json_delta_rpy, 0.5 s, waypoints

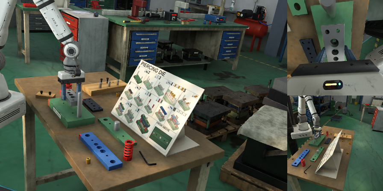R 200 -322 90, 0 0 -100, -78 63 0, 56. Base. Camera -962 -976 652, 90 24 -37, 30 -95 11

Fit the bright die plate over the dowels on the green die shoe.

{"arm": {"position": {"x": 0.1, "y": 0.0, "z": -0.2}, "grip": 0.42}, "base": {"forward": 0.1, "left": 0.0, "turn_left": 0.0}}
